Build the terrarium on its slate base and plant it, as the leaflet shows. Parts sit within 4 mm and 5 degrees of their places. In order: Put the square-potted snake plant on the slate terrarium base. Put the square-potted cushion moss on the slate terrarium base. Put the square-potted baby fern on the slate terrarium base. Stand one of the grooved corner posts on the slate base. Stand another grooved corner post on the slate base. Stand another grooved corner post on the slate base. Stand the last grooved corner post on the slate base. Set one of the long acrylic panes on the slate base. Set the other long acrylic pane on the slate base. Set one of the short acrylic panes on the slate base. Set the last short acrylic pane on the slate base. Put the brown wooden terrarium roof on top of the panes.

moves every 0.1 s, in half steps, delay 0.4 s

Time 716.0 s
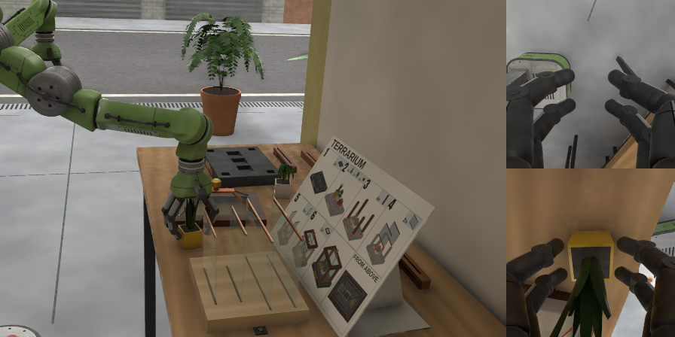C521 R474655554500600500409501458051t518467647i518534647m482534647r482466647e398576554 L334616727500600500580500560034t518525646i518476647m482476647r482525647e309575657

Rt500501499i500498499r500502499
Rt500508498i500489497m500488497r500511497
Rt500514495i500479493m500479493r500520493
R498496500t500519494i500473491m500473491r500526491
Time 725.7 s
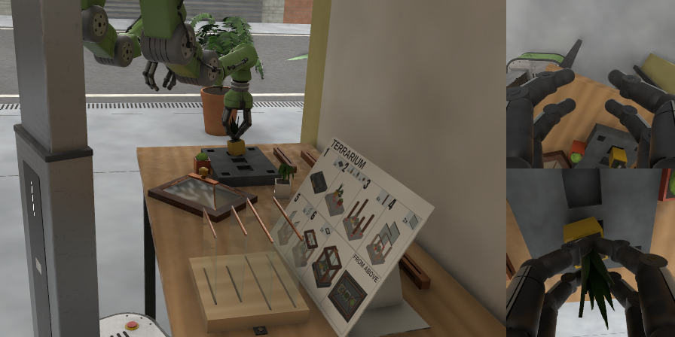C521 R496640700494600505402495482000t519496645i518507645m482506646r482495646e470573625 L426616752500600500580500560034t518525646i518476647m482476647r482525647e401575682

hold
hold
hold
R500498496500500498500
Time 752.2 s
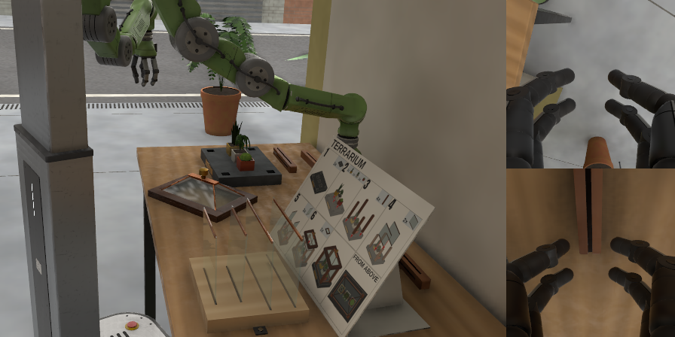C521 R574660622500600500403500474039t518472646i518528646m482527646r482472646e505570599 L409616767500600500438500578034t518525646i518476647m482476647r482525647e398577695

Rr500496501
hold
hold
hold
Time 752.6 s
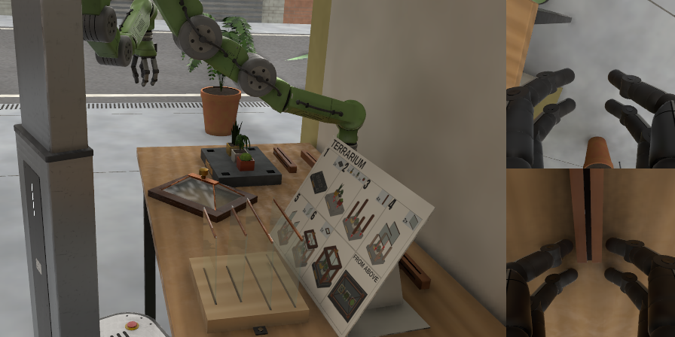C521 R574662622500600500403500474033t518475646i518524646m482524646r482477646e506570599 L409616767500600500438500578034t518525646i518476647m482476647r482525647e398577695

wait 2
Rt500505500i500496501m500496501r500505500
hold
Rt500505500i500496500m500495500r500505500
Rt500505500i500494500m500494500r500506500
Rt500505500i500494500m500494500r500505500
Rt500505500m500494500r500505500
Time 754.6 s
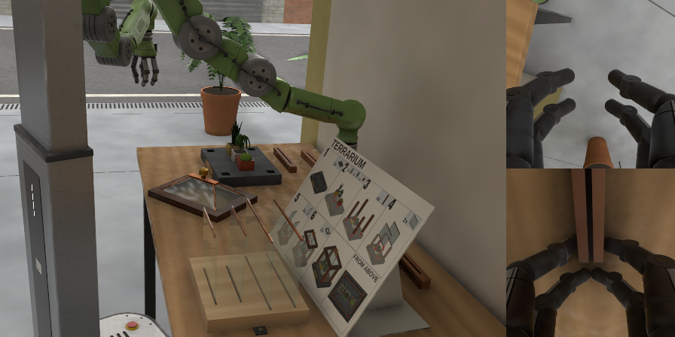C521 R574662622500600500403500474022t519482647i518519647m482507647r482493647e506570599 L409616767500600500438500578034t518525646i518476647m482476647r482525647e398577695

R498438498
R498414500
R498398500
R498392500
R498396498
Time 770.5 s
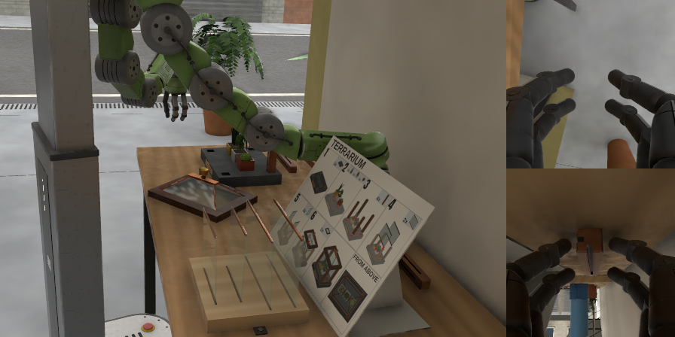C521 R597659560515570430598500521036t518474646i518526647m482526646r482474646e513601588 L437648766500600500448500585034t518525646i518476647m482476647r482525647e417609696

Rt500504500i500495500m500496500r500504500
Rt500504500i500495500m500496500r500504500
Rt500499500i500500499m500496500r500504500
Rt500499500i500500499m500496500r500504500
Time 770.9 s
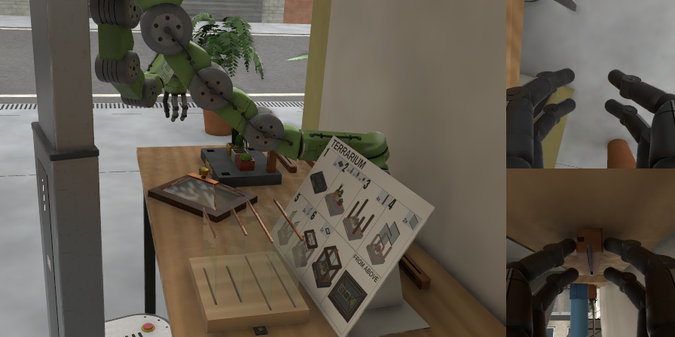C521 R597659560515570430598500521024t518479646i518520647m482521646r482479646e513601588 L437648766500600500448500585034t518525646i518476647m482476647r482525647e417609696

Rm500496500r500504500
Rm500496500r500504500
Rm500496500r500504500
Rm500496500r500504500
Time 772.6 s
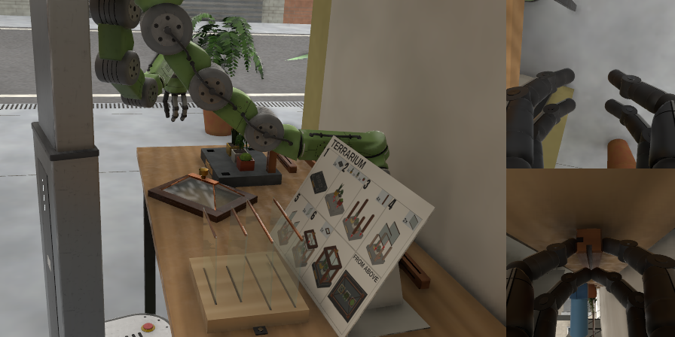C521 R597656561515570430598500522020t518482646i518517646m482507646r482494646e512602588 L437648766500600500448500585034t518525646i518476647m482476647r482525647e417609696

R492404532512502504500
R494426520524502506500
R498450508532502508500
R498470500536502508500
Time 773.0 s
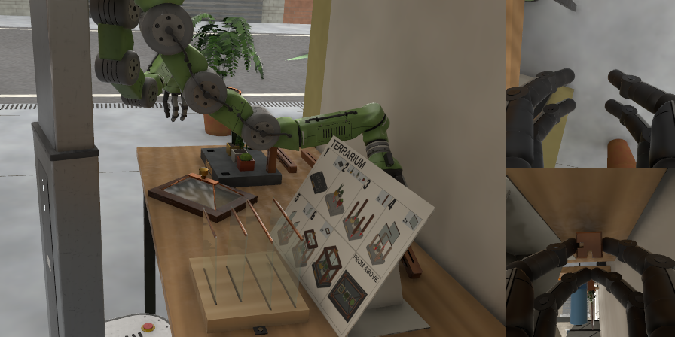C521 R595637568516572432597500523020t518482646i518517646m482507646r482494646e511600591 L437648766500600500448500585034t518525646i518476647m482476647r482525647e417609696

R500480496538502509500
R500482494540500509500
R500482494540500509500
R498484494540500509500
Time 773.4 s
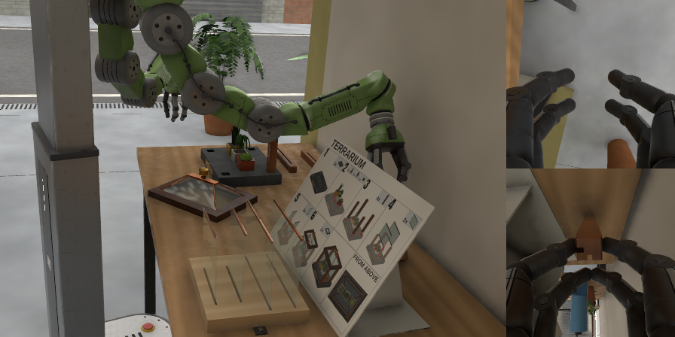C521 R594626572512585448598500522020t519482646i518517646m482507646r482494646e514595589 L437648766500600500448500585034t518525646i518476647m482476647r482525647e417609696

R498484494538500509500
R498484496538500509500
R498478496532500506500
R498466496524500506500
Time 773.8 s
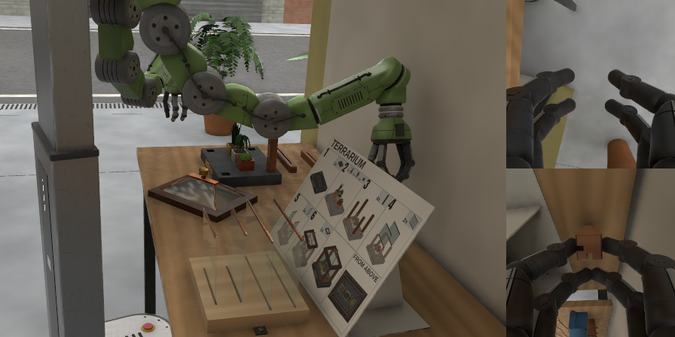C521 R595623572506596473598500522020t518482646i518517646m482507646r482494646e518590582 L437648766500600500448500585034t518525646i518476647m482476647r482525647e417609696

R498452496516500504500
R498446498510500502500
R496448498
R496448498502500500500
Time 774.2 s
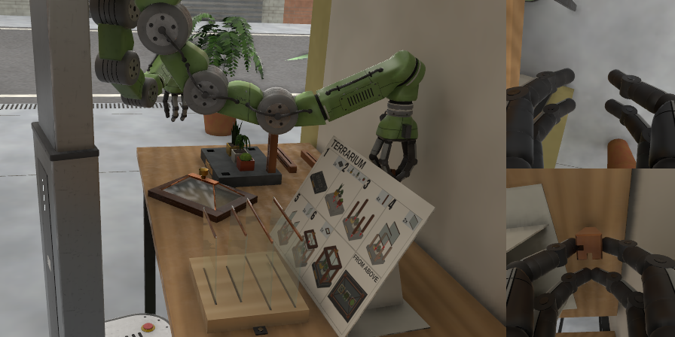C521 R595619572501600495598500522020t519482646i518517646m482507646r482494646e522584575 L437647766500600500448500585034t518525646i518476647m482476647r482525647e417609696

R498458500e496442500 Le502502502
R498476500
hold
hold
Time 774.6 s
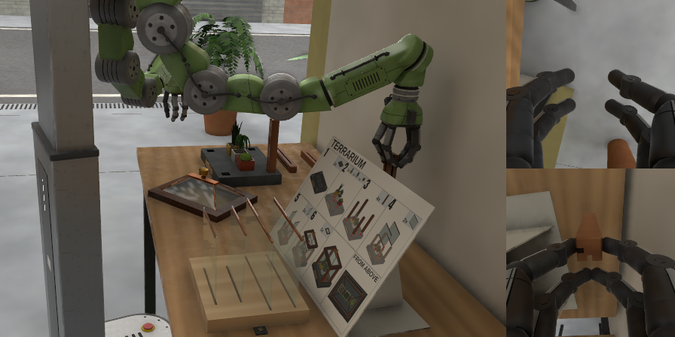C521 R594609572500600500597500522020t518482646i518517646m482507646r482494646e522574574 L437647766500600500448500585034t518525646i518476647m482476647r482525647e417609696

hold
R490492520500496500500t500513495i500481492m500482491r500517491
R481484544500490500500t500523489i500467482m500469480r500531479
R471480572500484500500t500531483i500457472m500460469r500540468
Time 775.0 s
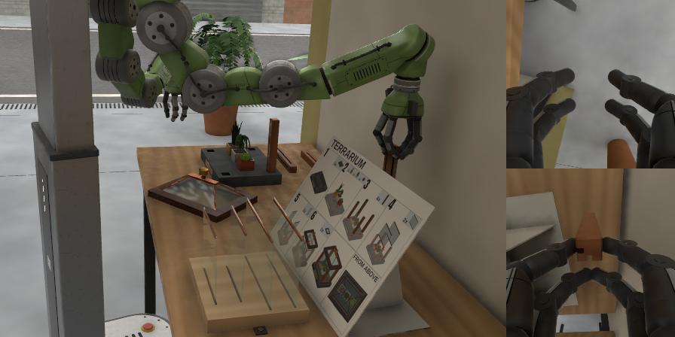C521 R594606572500600500598500522020t518482646i518517646m482507646r482494646e522569574 L437647766500600500448500585034t518525646i518476647m482476647r482525647e417609696

R465478590500480500500t500531483i500458472m500460469
R461480601500476500500i500458472
R461480603500474502500
R461480603500474502500
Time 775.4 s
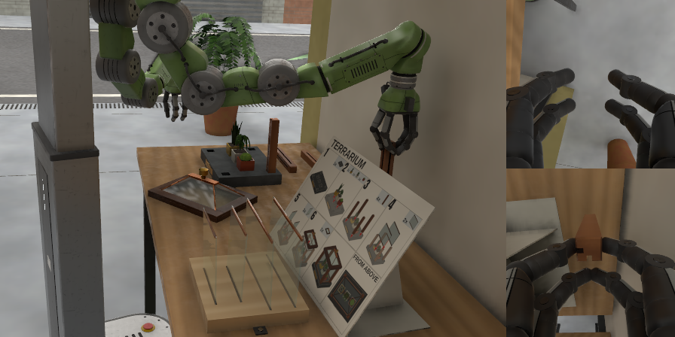C521 R592604580500600500596500528017t519483646i518516646m482505645r482496645e519568578 L437647766500600500448500585034t518525646i518476647m482476647r482525647e417609696

R463480604502476502500
R461482603502476500500
R461482601502476500500
R461482603500476500500
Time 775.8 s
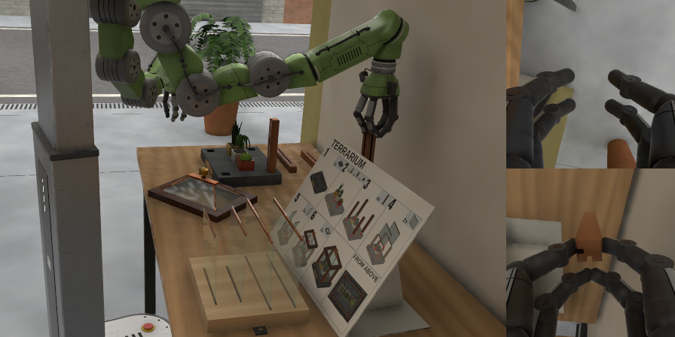C521 R584600601500600499589500545017t519483646i518516646m482505645r482496645e513565587 L437648766500600500448500585034t518525646i518476647m482476647r482525647e417609696

R461480603500476502500
R459484601502476502500
R457484599502476500500
R455486599502476500500
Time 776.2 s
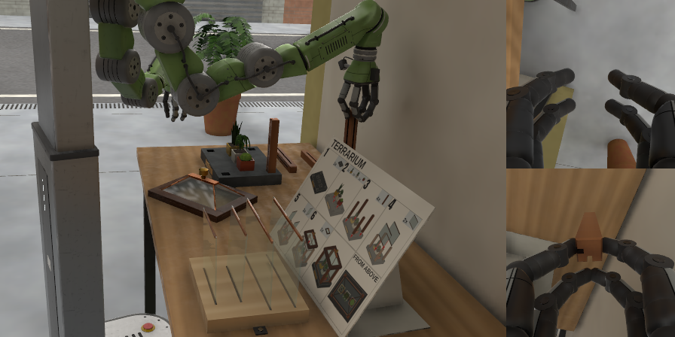C521 R576596623501600500580500560017t519483646i518516646m482505645r482496645e509562597 L437648766500600500448500585034t518525646i518476647m482476647r482525647e417609696

R453484599502476500500
R451486597502476500500
R449488597502476500500
R447488595502478500500
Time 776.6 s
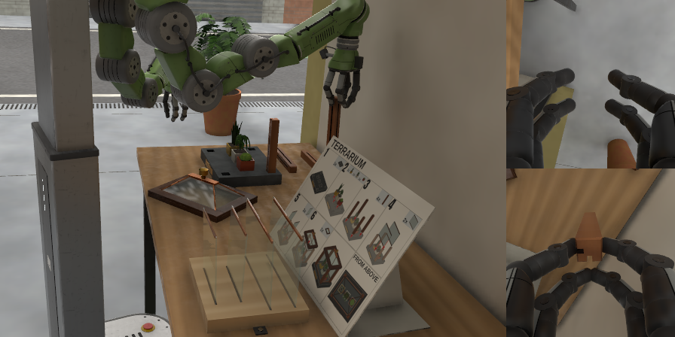C521 R567593645500600499569500573017t519483646i518516646m482505645r482496645e506559607 L437648766500600500448500585034t518525646i518476647m482476647r482525647e417609696

R443490593502478500500
R439492591502478500500
R437494589502480500500
R433494585502480500500
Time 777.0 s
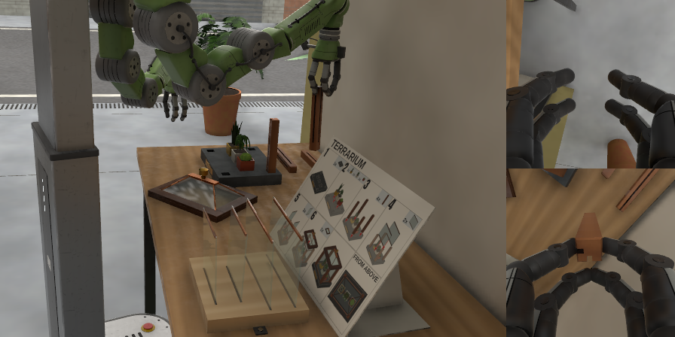C521 R557591666500600500556500583017t519483646i518516646m482505645r482496645e503556618 L437648766500600500448500585034t518525646i518476647m482476647r482525647e417609696

R427498583502480500500
R423500579502482500500
R421504575502484500500
R417506569502484500500
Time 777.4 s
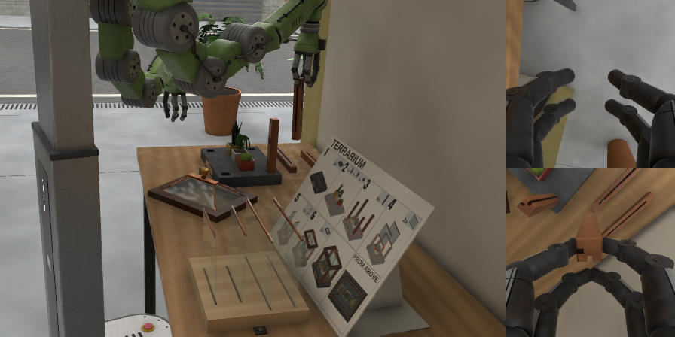C521 R544590685500600500542500591017t519483646i518516646m482505645r482496645e498555629 L437648766500600500448500585034t518525646i518476647m482476647r482525647e417609696

R411508565502482500500
R407508561502480500500
R403508553502476500500
R397510539502472500500
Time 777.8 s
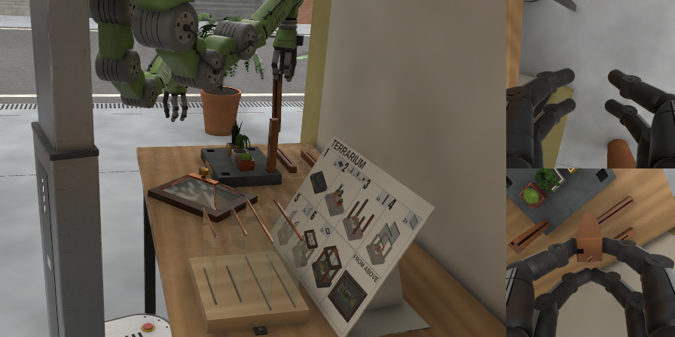C521 R527591701500600500531500595017t519483646i518516646m482505645r482496645e491556639 L437648766500600500448500585034t518525646i518476647m482476647r482525647e417609696

R394512523500466500500
R394516493500460500500
R400518469500456500500
R409530455500456502500
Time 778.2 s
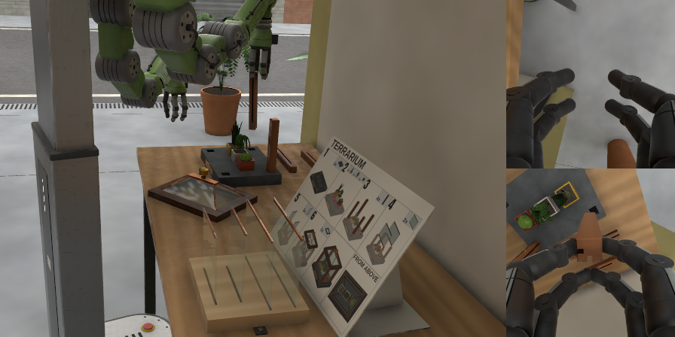C521 R507593713500600500514500599017t519483646i518516646m482505645r482496645e481558645 L437648766500600500448500585034t518525646i518476647m482476647r482525647e417609696

R423540455500462502500
R452548469500476502500
R482546486
R498530496498498500500
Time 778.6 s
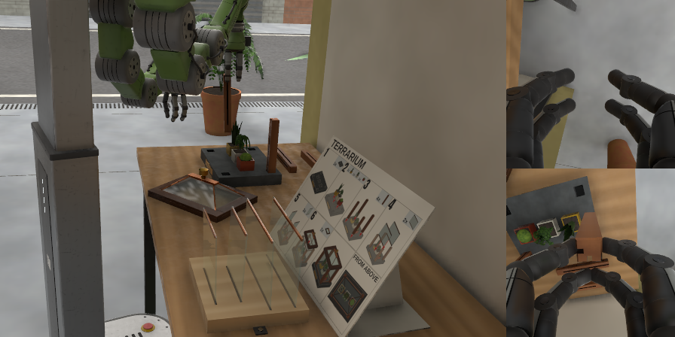C521 R487598710501600501484500599017t519483646i518516646m482505645r482496645e470564639 L437648766500600499448501585034t518525646i518476647m482476647r482525647e417609696

hold
hold
hold
hold
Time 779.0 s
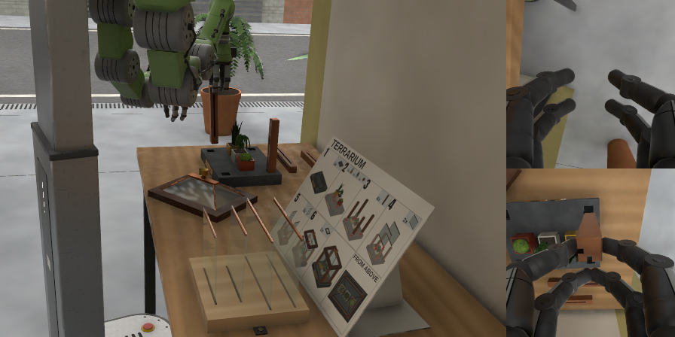C521 R480607706500600501474500596017t519483646i518516646m482505645r482496645e467572635 L437648766500600500448500585034t518525646i518476647m482476647r482525647e417609696

hold
R500498496
R502498494
hold
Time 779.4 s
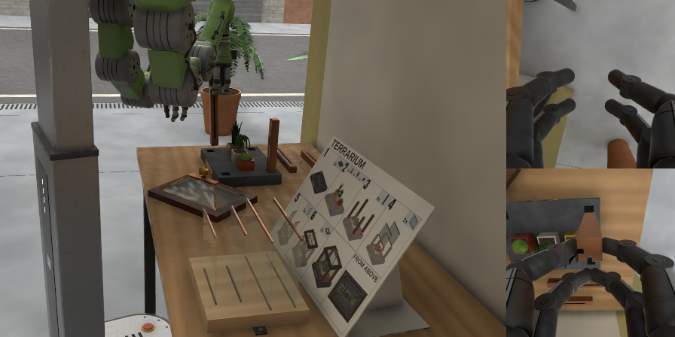C521 R480607706500600500474500596017t519483646i518516646m482505645r482496645e466572635 L437648766500600500448500585034t518525646i518476647m482476647r482525647e417609696

hold
hold
R492504494
R486510492
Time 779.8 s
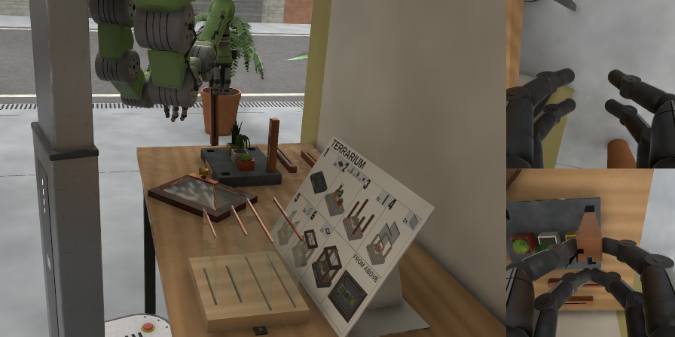C521 R481607706500600500474500596017t519483646i518516646m482505645r482496645e467572634 L437648766500600499448500585034t518525646i518476647m482476647r482525647e417609696

R484514492500498500500
R486512492e494506496
R492506494e498500498
Re500498502
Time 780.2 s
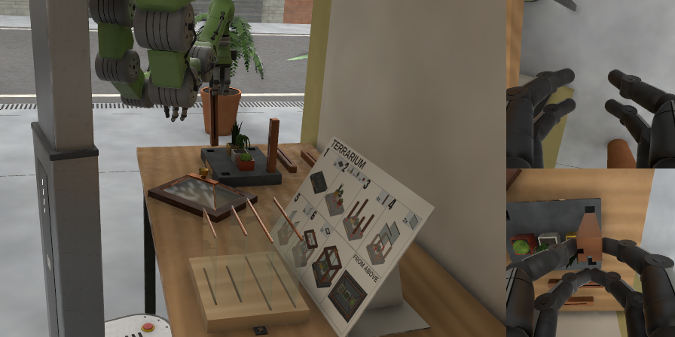C521 R480608705500600500474500596017t519483646i518516646m482505645r482496645e466573634 L437648766500600500448500585034t518525646i518476647m482476647r482525647e417609696

hold
hold
R500504498
R500510498e500504502
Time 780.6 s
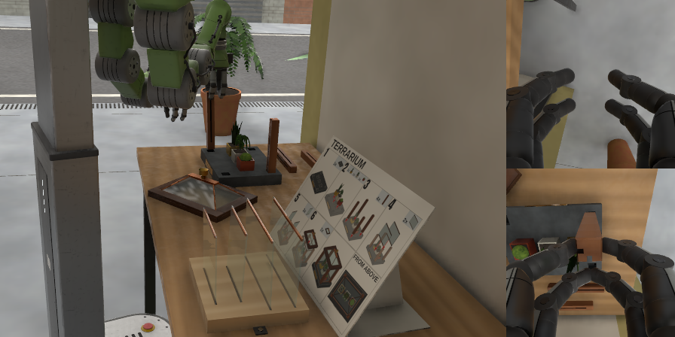C521 R478610704500600500473500596017t519483646i518516646m482505645r482496645e465574633 L437648766500600500448500585034t518525646i518476647m482476647r482525647e417609696

R500514498e500504502
R500516498500500502500e502504502
R504520498500500504500e506506502
R508524498500500506500e508504502
R510526498500500506500e510508504
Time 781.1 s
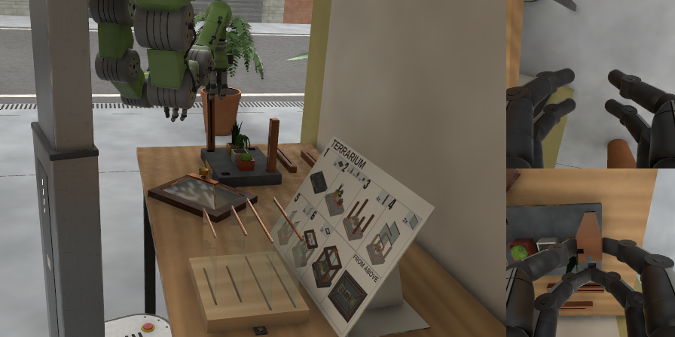C521 R478611705500600500473500596017t519483646i518516646m482505645r482496645e465575633 L437648766500600499448500585034t518525646i518476647m482476647r482525647e417609696

R508524498500500506500e510510506
R504514498e506506504
hold
hold
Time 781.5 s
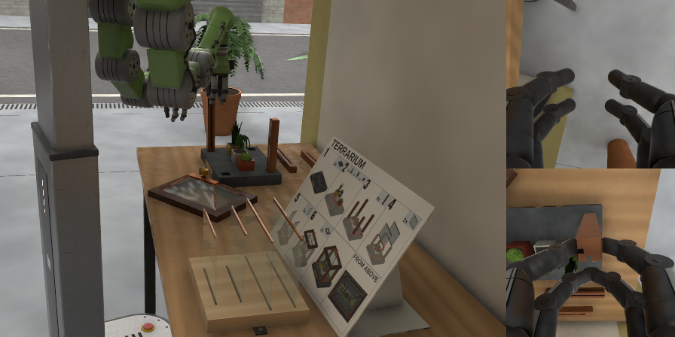C521 R479616705497600499473500596017t519483646i518516646m482505645r482496645e467576632 L437648766500600499448500585034t518525646i518476647m482476647r482525647e417609696

hold
R500502496t500523489i500466480m500468478r500532478 Lt500501500i500498500m500498500r500502500
Rt500508497i500487495m500488494r500512494
Rt500499500i500500501m500501500r500499500
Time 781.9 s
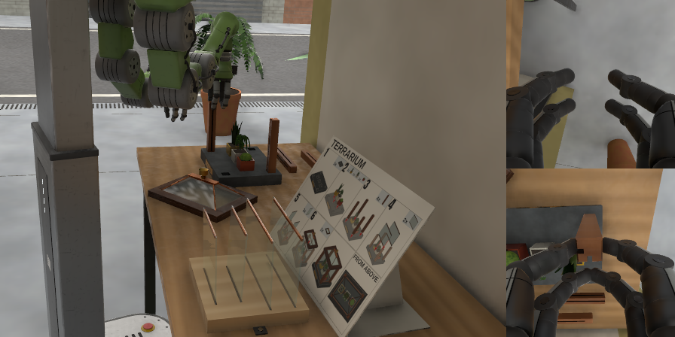C521 R480618705495600499473499596017t519483645i518516645m482505645r482496645e467577633 L437648766500600500448500585034t518525646i518476647m482476647r482525647e417609696

Rt500499500i500501500 Lt500501500
Rt500499500i500501500m500501500r500499500
Rt500498500i500502500m500501500r500499500
Rt500494500i500505500m500507500r500493500
Rt500488500i500511500m500517500r500483500
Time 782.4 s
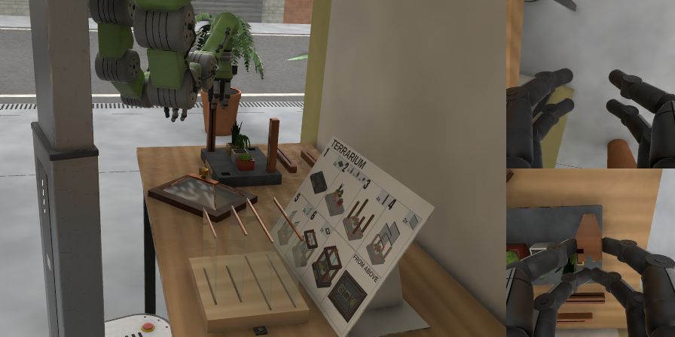C521 R480619705495600499473499596021t519481646i518518646m482507646r482493646e467577633 L437648766500600500448500585036t518526646i518474647m482474647r482527647e417609696

Rt500491501i500508500m500517501r500482501
Rt500496501i500504500m500513501
R498494498t500502500 L502498498500498500500
R498476498t500504500m500503500 L510498502500486500500
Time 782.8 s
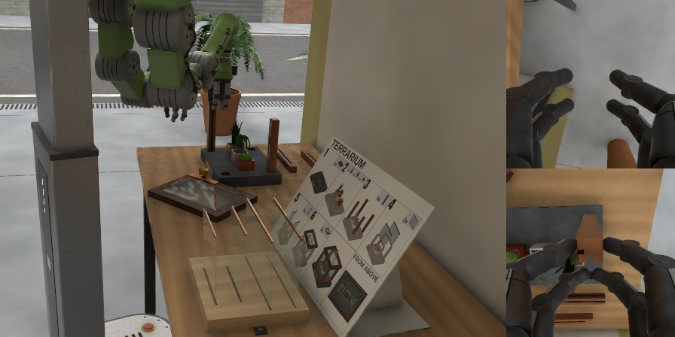C521 R480619705495600499473499596032t519475646i518522646m482513646r482488646e467577632 L437648766500600500448500585037t518527646i518474647m482474647r482527647e417609696

R504454494500502500500 L522498508500472500500
R528444482500508500500e512444492 L536498514500456500500
R556448469498514500500e522438482 L546498519502444500500
R579464455498518500500 L552496521502436500500e526492530
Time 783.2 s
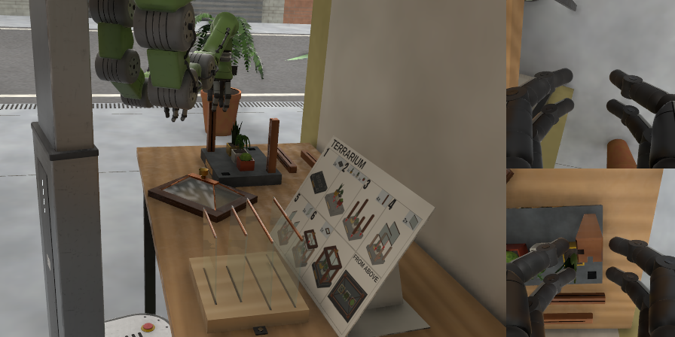C521 R480617705495600499473499596039t519472646i518527646m482525647r482474647e467576633 L438648766500600499445501583037t518527646i518474647m482474647r482527647e418609696

R593484445498520498500 L554498521502434500500
R597494441498522498500 L554496523502434500500
R595500439498524498500 L552498523502434500500
R591498437498524498500 L552496523502436498500
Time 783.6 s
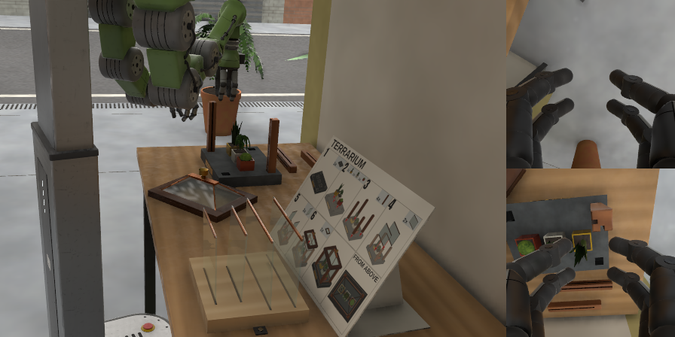C521 R490608700495600499481500598037t519474647i518527646m482526647r482474647e471566629 L447648771500600499418500557037t518527646i518474647m482474647r482527647e422609701

R587498431498522498500 L546496521502440498500
R581494423498522498500 L536498514500452498500
R579492419498522498500 L526496508500466498500
R575492415498520500500 L514496502502482500500
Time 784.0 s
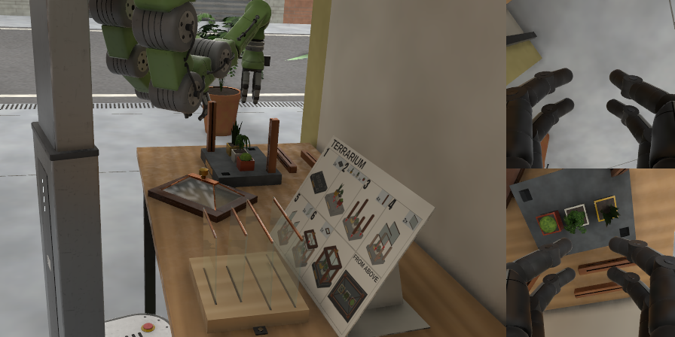C521 R510607688496600499498501600037t519474647i518527646m482526647r482474647e479567622 L458648776499600500401499514037t518527646i518474647m482474647r482527647e428606708

R573490415500520500500
R569488413498520498500
R569488411498520498500 L498498496500500498500
R565488409498518498500
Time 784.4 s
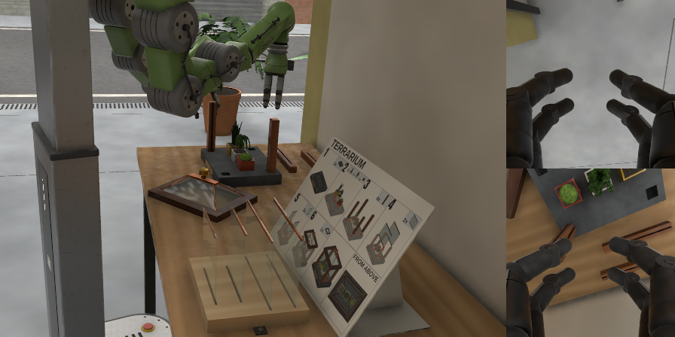C521 R527606673496600499513501599037t519474647i518527646m482526647r482474647e484566614 L464648779500600500401499488037t518527646i518474647m482474647r482527647e432603711

R565486409498520498500 L498498498
R563484407498520498500
R563484407498518500500
R561486407498518500500e530494470
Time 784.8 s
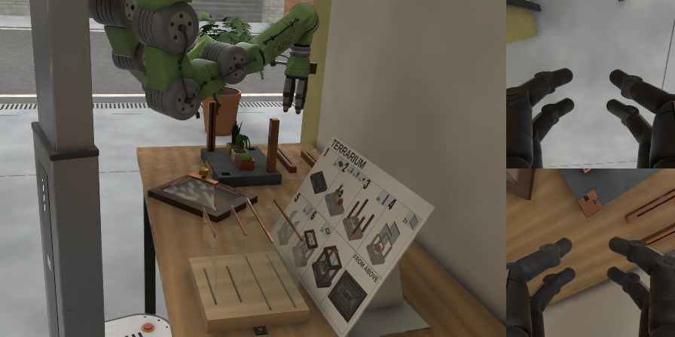C521 R542604655497600500527501596037t519474647i518527646m482526647r482474647e489565606 L464648779500600500401500488037t518527646i518474647m482474647r482527647e431603711

R561484405498520498500e532496470
R559486405498520498500e532496470
R557482405500520498500
R553486403500520498500
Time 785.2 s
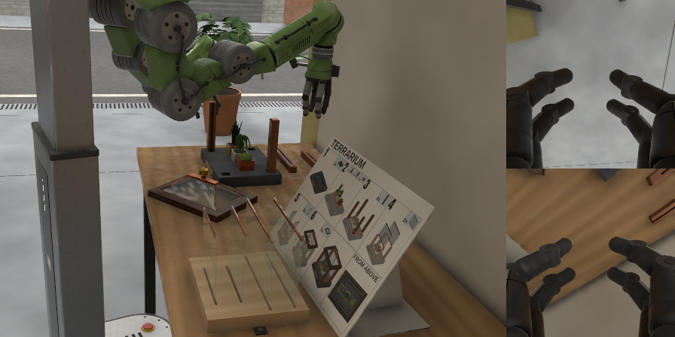C521 R555601636497600500540501592037t519474647i518527646m482526647r482474647e494563599 L464648779500600500401500488037t518527646i518474647m482474647r482527647e431603711

R553484401498522498500
R551484401498522498500
R549482401500522498500
R545484399500524498500
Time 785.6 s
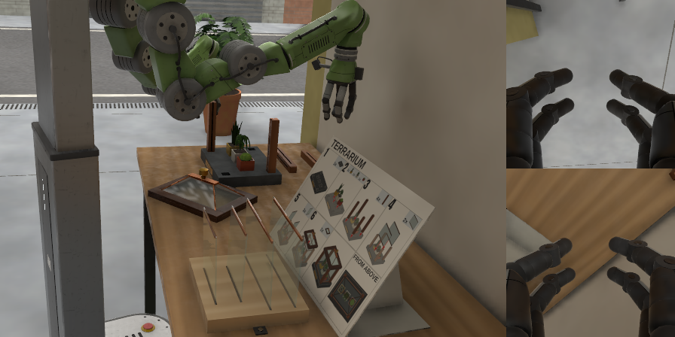C521 R568598617498600500553501585037t519474647i518527646m482526647r482474647e501561592 L464648779500600500401500488037t518527646i518474647m482474647r482527647e431604711

R541484397498526498500
R531484392498530496500
R523482390498532496500
R515484392500532498500e515486456
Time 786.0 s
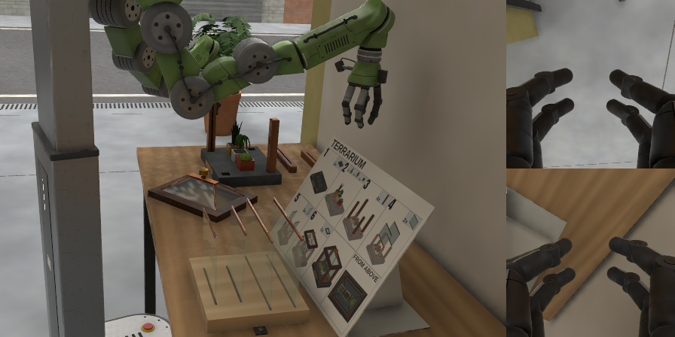C521 R579595596498600500566501575037t519474647i518527646m482526647r482474647e508558584 L464648779500600500401500488037t518527646i518474647m482474647r482527647e431604711

R511486400500530498500e513486458
R507496420498524498500e510498466
R503502444498516498500e508506478
R500502472500508498500
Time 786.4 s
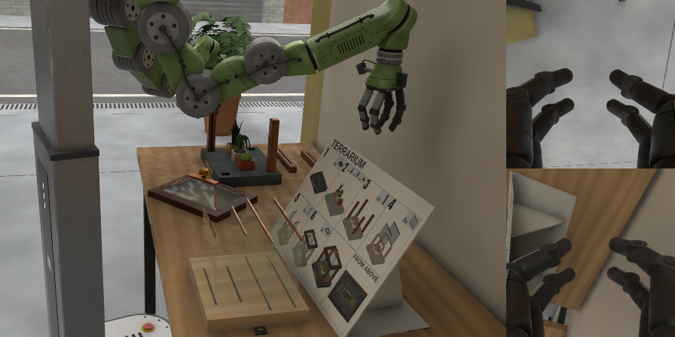C521 R585591574499600500581501559037t519474647i518527646m482526647r482474647e513556575 L464648779500600500401500488037t518527646i518474647m482474647r482527647e431603711

R498498492500504498500
hold
hold
hold
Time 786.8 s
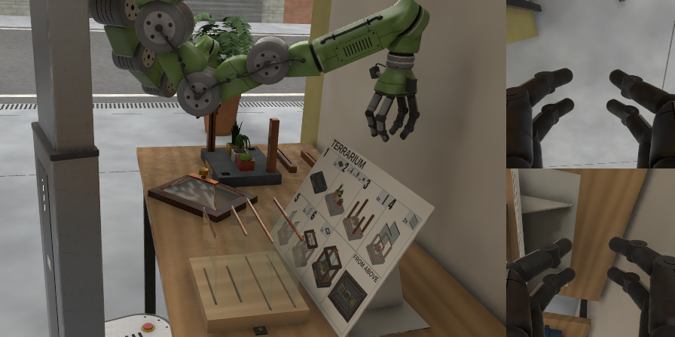C521 R586591562500600500588500548037t519474647i518527646m482526647r482474647e514556569 L464648779500600500401500488037t518527646i518474647m482474647r482527647e431603711

hold
R498500500
R496500502
hold
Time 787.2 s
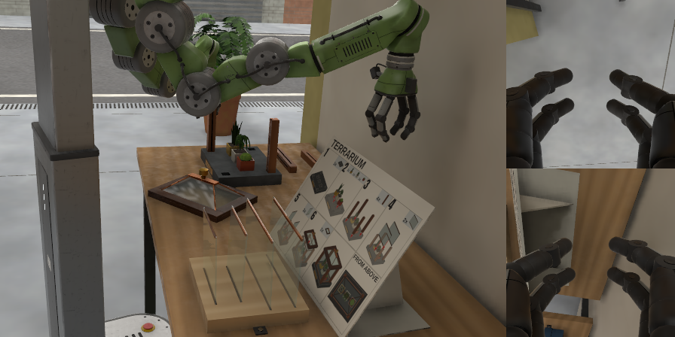C521 R586591562500600500588500547037t519474647i518527646m482526647r482474647e514556569 L464648779500600500401500488037t518527646i518474647m482474647r482527647e431603711

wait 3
R498488498e504488500 L498488498e502488500
R498472498e504470500 L498472498e502472500
R498454498e504456502 L498454500e502456502
R496450498e504452502 L496450498e502452502
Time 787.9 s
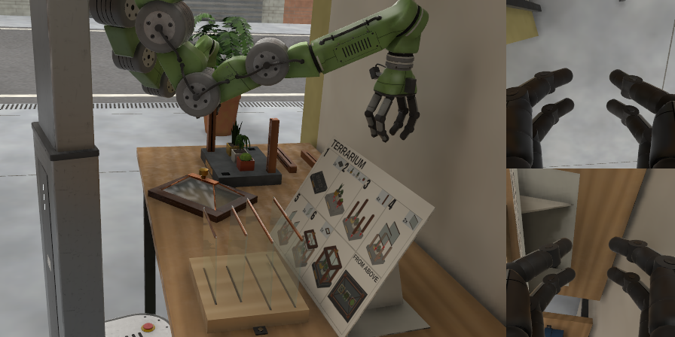C521 R586591562500600500588500547037t519474647i518527646m482526647r482474647e514556569 L464648779500600500401500488037t518527646i518474647m482474647r482527647e431603711

R496452498e504454502 L498452498e502452500
R498464500e504464502 L498462498e502460500
R498482500e504482502 Le502476502
R498494500e504496502 L498494500
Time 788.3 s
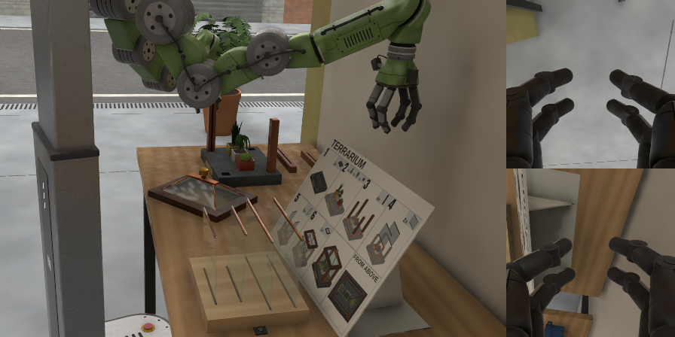C521 R586584562500600500588500547037t519474647i518527646m482526647r482474647e514548569 L464640779500600500401500488037t518527646i518474647m482474647r482527647e431596711

hold
hold
hold
hold
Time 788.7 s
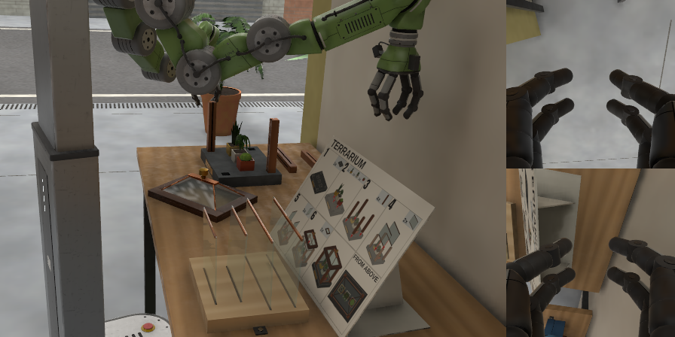C521 R586579562500600500588500547037t519474647i518527646m482526647r482474647e514543569 L464635779500600500401500488037t518527646i518474647m482474647r482527647e431591711

B501494494
B502482483
B504468469
B505456458
B505448449
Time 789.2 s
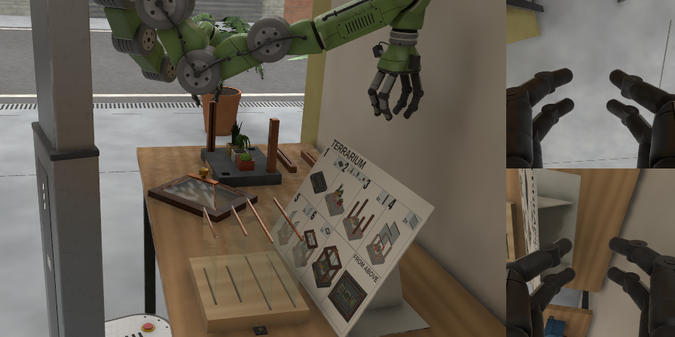C521 R586579562500600500588500547037t519474647i518527646m482526647r482474647e514543568 L464635779500600500401500488037t518527646i518474647m482474647r482527647e432591711

B505445447
B504448450
B504456458
B503469469
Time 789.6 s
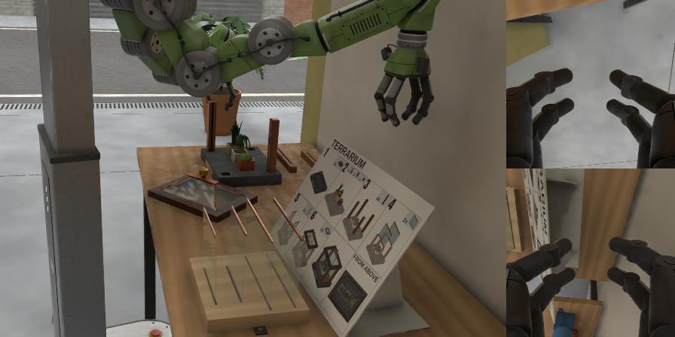C521 R588578535501600499592500539037t519474647i518527646m482526647r482474647e518543543 L488636762500600499400500497037t518527646i518474647m482474647r482527647e453591694

B502484483
hold
hold
hold
